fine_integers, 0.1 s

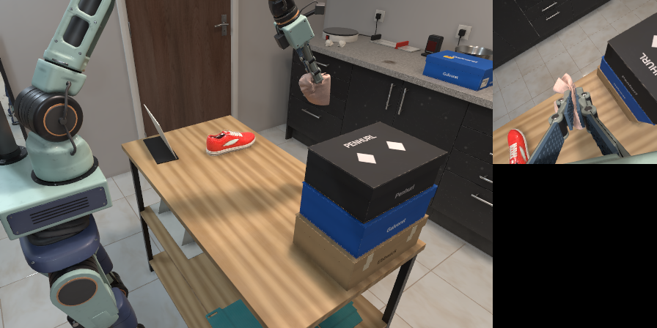R 706 -131 435, 51 -15 -85, -28 -96 0, 6. Base. Camera -19 -844 762, 48 70 -53, 83 -56 2
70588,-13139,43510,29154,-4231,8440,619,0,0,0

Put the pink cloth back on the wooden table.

69773,-7197,42274,29527,-2984,8476,686,-17,4,2
